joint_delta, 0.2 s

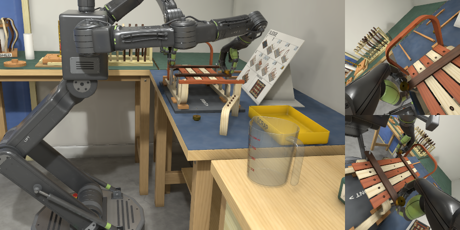R joints 95 14 -85 33 125 -101 -91, 574 -117 971, 0 0 -100, -45 89 0, 19, tips 15 29 124, 24 63 125, 6 64 125, -10 42 56, -22 42 51. L joints 129 1 -117 101 121 -99 169, 374 51 972, 0 0 -100, -5 -100 0, 20, tips 15 -29 124, 24 -65 125, 6 -64 125, -10 -42 56, -22 -42 51. Torso joints 341. Base. Camera 108 -1483 1264, 17 93 -33, 99 -17 4

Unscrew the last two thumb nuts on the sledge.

R499505501509500506510485t500506499i500497500m500497500r500501500l501500500 L500501500505494502494486t501495499i500503499m500503499r500500500l501501501 B500500500
